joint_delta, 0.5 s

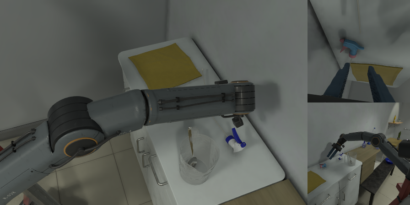R joints -46 51 54 45 70 82, 507 708 122, -36 58 -73, -80 -60 -8, 45. Torso joints 548. Camera 594 41 869, -27 56 -78, 90 43 0

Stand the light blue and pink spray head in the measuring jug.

R466563472529423536500
